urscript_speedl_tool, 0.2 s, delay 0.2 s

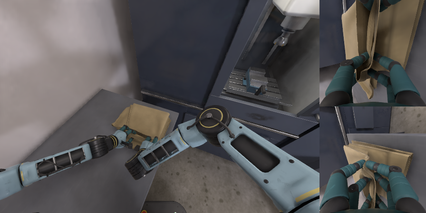R -42 628 291, 18 68 72, -30 73 -61, 0, tips 18 -21 129, 19 -7 122, -19 8 134, -19 -7 133. L -162 629 340, 37 68 63, -22 73 -65, 0, tips 19 3 131, 19 -12 134, -19 -21 129, -19 -5 122. Base. Head 0 49. Camera 898, 0 75 66, 100 0 0

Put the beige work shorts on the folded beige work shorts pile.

speedl(in_tool([0.004, 0.025, -0.017, 0.00, 0.00, 0.00]), a=5) # right
rq_move(255) # right
set_thumb([0.000, 0.000, 0.000]) # right
set_index([0.000, 0.000, 0.000]) # right
set_middle([0.000, 0.000, 0.000]) # right
set_ring([0.000, 0.000, 0.000]) # right
speedl(in_tool([0.003, 0.024, -0.020, 0.00, 0.00, 0.00]), a=5) # left
rq_move(255) # left
set_thumb([0.000, 0.000, 0.000]) # left
set_index([0.000, 0.000, 0.000]) # left
set_middle([0.000, 0.000, 0.000]) # left
set_ring([0.000, 0.000, 0.000]) # left
set_base([0.000, 0.000, 0.00])
set_head([0.00, 0.00])
